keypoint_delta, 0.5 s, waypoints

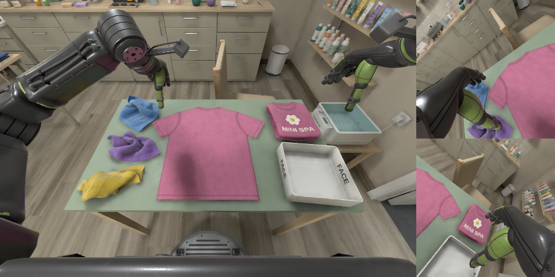R 337 250 347, 0 100 0, -1 0 100, 96, tips 15 -8 124, 21 103 125, 4 104 125, -12 104 122, -28 103 103. L -143 311 429, 0 100 -1, 2 -1 -100, 96, tips 15 10 123, 21 -103 125, 4 -104 125, -12 -104 122, -28 -103 103. Base. Head 0 52. Camera 578, 0 79 62, 100 0 0

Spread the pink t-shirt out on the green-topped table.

R403540480502500516497500483t500505501i500492500m500492500r500492500l500496502 L469530527504501514494500488t500490502i500507502m500505500r500507500l500505503 B500500500
